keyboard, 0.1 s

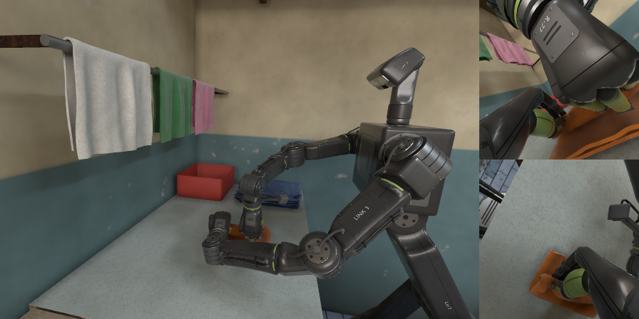R 90 441 796, 26 64 72, -22 77 -60, 0, tips 14 35 125, 21 50 125, 4 51 125, -13 48 122, -28 49 109. L -34 441 829, 2 64 77, -1 77 -63, 0, tips 15 -42 124, 22 -56 127, 3 -56 126, -12 -48 122, -28 -49 109. Base. Camera 487, 1 21 98, 100 -4 0

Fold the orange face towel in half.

R> x1
